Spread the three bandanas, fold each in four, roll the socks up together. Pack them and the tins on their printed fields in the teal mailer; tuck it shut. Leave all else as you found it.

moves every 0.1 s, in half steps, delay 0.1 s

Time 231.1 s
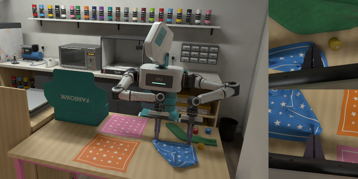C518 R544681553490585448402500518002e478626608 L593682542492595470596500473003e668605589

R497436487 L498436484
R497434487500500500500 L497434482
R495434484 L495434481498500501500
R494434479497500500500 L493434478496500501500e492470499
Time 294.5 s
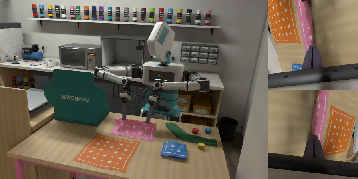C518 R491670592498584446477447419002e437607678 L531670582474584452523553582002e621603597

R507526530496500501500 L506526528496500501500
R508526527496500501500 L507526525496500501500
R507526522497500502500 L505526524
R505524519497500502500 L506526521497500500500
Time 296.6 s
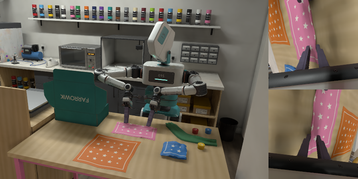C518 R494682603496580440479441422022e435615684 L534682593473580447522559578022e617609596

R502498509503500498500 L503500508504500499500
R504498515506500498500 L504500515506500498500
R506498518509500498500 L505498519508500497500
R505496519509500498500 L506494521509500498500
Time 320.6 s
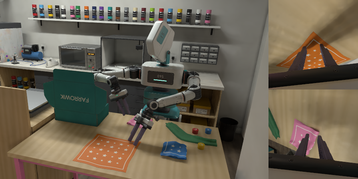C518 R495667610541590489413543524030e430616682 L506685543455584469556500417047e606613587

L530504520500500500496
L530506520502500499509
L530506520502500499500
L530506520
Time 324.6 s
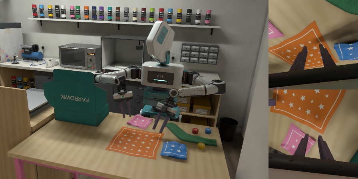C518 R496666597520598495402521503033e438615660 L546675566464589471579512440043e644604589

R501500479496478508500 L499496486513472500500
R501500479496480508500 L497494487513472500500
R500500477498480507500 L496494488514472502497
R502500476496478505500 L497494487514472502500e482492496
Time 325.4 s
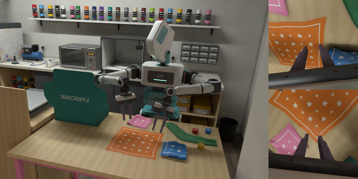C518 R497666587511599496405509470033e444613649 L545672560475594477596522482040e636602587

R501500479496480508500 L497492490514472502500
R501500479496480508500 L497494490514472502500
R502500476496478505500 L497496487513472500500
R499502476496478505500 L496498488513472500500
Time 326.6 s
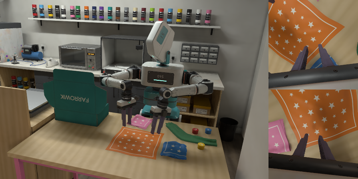C518 R496670573504600495429499429036e454613639 L541672553484598492584518550037e622603586

R497514480500480500500 L490510490510470500500
R497514480500480500500 L491510492510470500500
R497512480500480500500 L491510492510472500500
R497512480500480500500 L490510490511472501500
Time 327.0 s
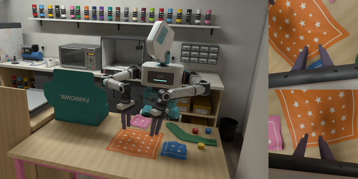C518 R495673568505600496441500419036e457614636 L539675551484599496571514569037e618605586

R497512480500480500500 L488510491511470501500
R496512478500480500500 L490510493508470501500
R497512480498480501500 L491508492508472501500
R495512481498482501500 L490508490510472500500
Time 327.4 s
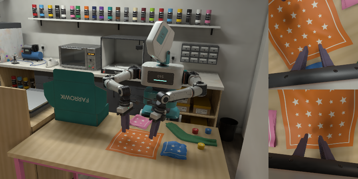C518 R495675564505600498455500411036e460614634 L537677549484599501553508584037e613607586

R497514480500482500500 L490510493510472500500
R497516482501484502500 L490514493508476501500
R499518486501486502500 L492516493507480502500
R497520490500490500500 L494518495504486502500
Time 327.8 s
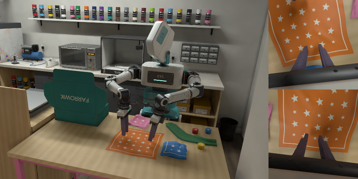C518 R494678560505600499468500405036e464615631 L535679547483598505535501594037e608609587

R498522494500494500500 L495522496503490500500
R500524497 L497524500
R502522499498498501500 L500522500
R500516500 L500516500
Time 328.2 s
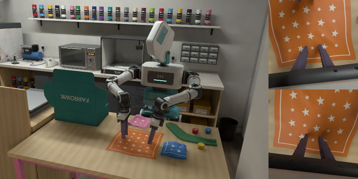C518 R494683558505600499473501404036e467617630 L534684546482598506527499596037e606612587

R499512498 L498512501
hold
R500502500 L500506500500500500497
hold
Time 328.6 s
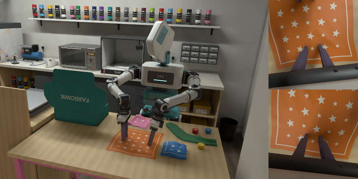C518 R494686558504600499473500404036e467618630 L534686546482598506527499596037e606613587

hold
L500506500500500500509
hold
hold
R500502500
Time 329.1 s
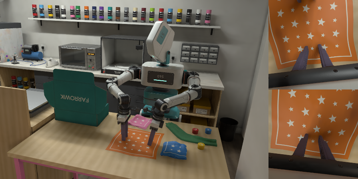C518 R494686558505600499473500404036e466618630 L534686546482598505527500596034e606613587

R500506500 L500508500
R500510500
R500512500
R502512499502500499493 L500508500502500499493
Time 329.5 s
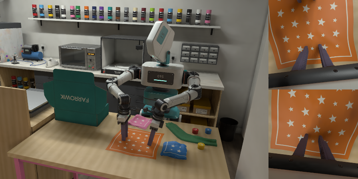C518 R494686558504600498473500404037e466618630 L534686546482598505527500596036e606613587

hold
R502510499500500500490 L503508500500500500490
R503510498500500500490 L503510500
R504510499502500499490 L504510499
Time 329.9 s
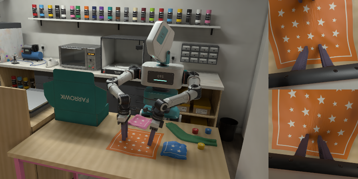C518 R494686558504600498473500404027e467618630 L534686546482598505527500596036e606613587

R504510499500500497490 L503510498502500499490
R504510499499500498492 L506510498502500499490
R504510499500500500492 L504510499500500500492
R503510500502500499495 L506510498500500500492
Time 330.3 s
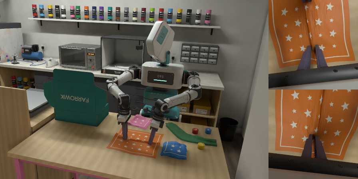C518 R495686558505600498473499404008e467619630 L534686546482598506527499596016e606613587

L506512498500500497492
R502510499 L506512498
L506512498502500499494
hold
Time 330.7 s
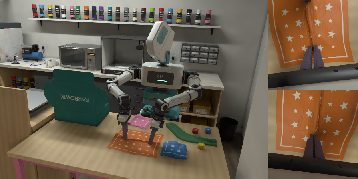C518 R495686558505600498473500404002e467619630 L534686546482598505527500596007e606613587

hold
L506512501500500497495
hold
hold
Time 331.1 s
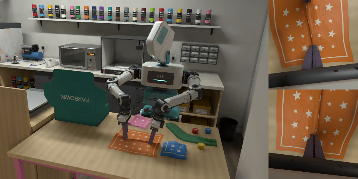C518 R495686557505600498473500404002e467619629 L534686546481598505527500596002e607613587

hold
R502502499 L504504499
R502492499500500500500 L506494498
R502474499498500501500 L503476498497500500500
R499458498497500502500 L500458497
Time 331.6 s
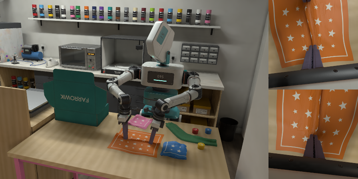C518 R495685557505600498473500404002e467618629 L535685546482598506527499596002e607613587

R499450498 L500450497496500501500
R498448497497500502500 L501448494
R497442492494500502500 L500444493496500501500
R496440491492500503500 L498440491491500502500
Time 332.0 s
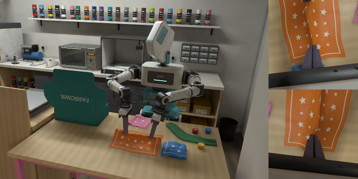C518 R495674556504600495473496404002e466613630 L534674545481598503527502596002e609607587

R496438488490500503500 L497440487487500503500
R495440484488500504500 L497440482487500503500
R494442479485500504500 L494442479485502504500
R493446475484500505500 L493446475484500505500
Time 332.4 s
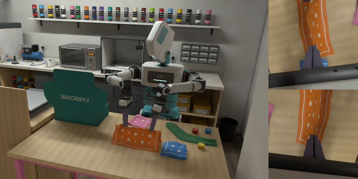C518 R494660553502599487473488404002e465607630 L534660542479598494527512596002e611600587

R492454466479500506500 L492454466479500506500
R489464456478500507500 L489462456476500505500
R485474448478500507500 L485474448476500505500
R483484445475500507500 L483486445478500507500
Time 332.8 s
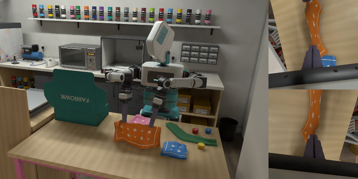C518 R492650545497596472474472407002e464602631 L531650534475594479526528592002e612595587

R485496448476498505500 L485496448478500507500
R487506457479498506500 L487504457479500506500
R493514470484500505500 L491514472484500505500
R497522487488502504500 L497522487488500504500
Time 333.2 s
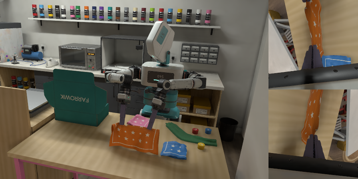C518 R489650535493590457477457413002e464603631 L528650524471589465525543587002e611596587

R501526504491500502500 L502526506490500503500
R506528518493500500500 L505528519494500502500
R506528528496500501500 L508528527496500501500
R508528534497500502500 L510524533496500501500
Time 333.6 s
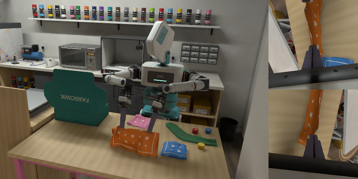C518 R490656536492587451477451416002e460607634 L529656525469586459524549584002e616598586

R511524537496500501500 L512524539496500501500e532498498
R510522540496500501500 L510522540e528494501
R509524541 L510522540497502502500
R509524538498500501500 L510524540496502501500
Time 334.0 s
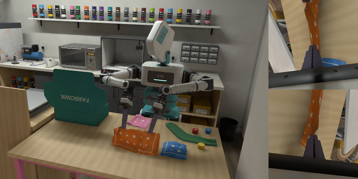C518 R492661545491585448478447418002e453610639 L531661534468584456523552582002e623598586

R511522537496500501500 L511524537496500501500
R511524537496500501500 L511524534496500501500
R508526534496500501500 L511524534496500501500
R507524532496500501500 L511524534496500501500
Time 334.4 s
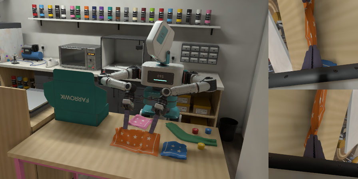C518 R494666553490583445478445420002e449613644 L533666542467582453523555580002e628599586

R508524534496500501500 L510524533496500501500
R508524534494500502500 L508524534496500501500
R508526534495500504500 L510526533496500501500
R509526531497500502500 L509526531496500501500
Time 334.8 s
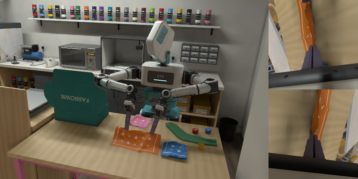C518 R496672560490581442479441422002e446616648 L536672549466580450523558578002e631601586

R507524530496500501500 L507524530496500501500
R506524528496500501500 L509522528494500502500e503506500
R507522525494500502500 L508522527494500502500e500510500
R504522522 L507522522496500501500
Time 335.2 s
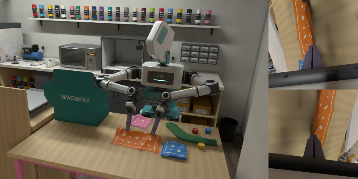C518 R498677567489578439480438424002e444619651 L537677556465577447522562575002e633604586

R505522519496502501500 L506524518496500501500
R505522519494502502500 L506522518494500502500
R503520518494500502500 L505520516496498501500
R503516513 L505516514496500501500
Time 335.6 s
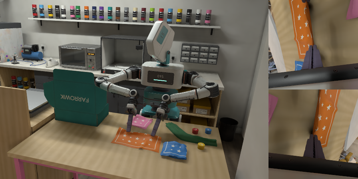C518 R499682571487576436480435427002e443623652 L539682560464575444521565573002e633608586

R503512510498500501500 L503512510
R502508506498500501500 L503508508497500500500
R501506504498500501500
hold
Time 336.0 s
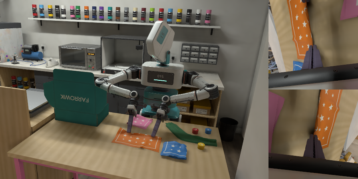C518 R500684573487575435481434428002e443625654 L539684562464573442521566572002e633610586

L500500500
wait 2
R497494500499500498510 L497494500501498502510
R497490500499502498518 L494490499500498503518
R497488500 L496490498
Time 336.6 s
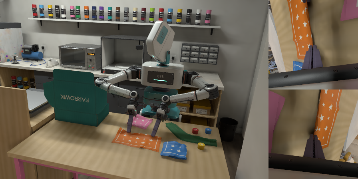C518 R499683573488574434480433428002e443625654 L539683562464573442520566572002e633610586

R500492497500500500520 L499492498500500500518
R499494496 L499494498500500500500
hold
R501498502502500499500 L502498503500500500500
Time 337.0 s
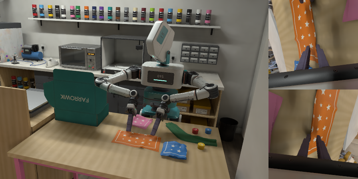C518 R499682573487574434480433428022e442624654 L538682562464573442519567572022e633610586

R502498509504500499500 L503498508504500499500
R504498515504500499500 L504498515506500498500
R505498519507500500500 L505498519508500497500
R505496524510500497500 L505496524510500497500
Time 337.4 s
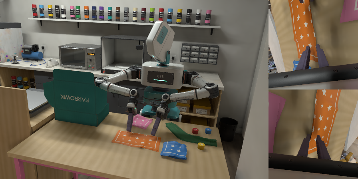C518 R500682575488576437479436426022e442624654 L539682564465575444520564574022e633609586

R507490522512500496500 L507492522513500497500
R506484521515500496500 L506484521515500496500
R505478516515500496504 L505478516515500496504e500470503
R504476512515500496500 L504476512515500496500
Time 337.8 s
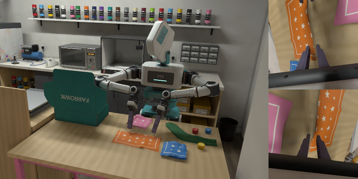C518 R501679580490582444478444420022e442621654 L540679569467581452522556580022e634606586

R502476509515500496500 L503476508514500495500
R502480506512500496500e501474494 L501478504510500497500
R502484503508500497500e502482496 L498484504507500500500
R501492502 L501492502504500499500
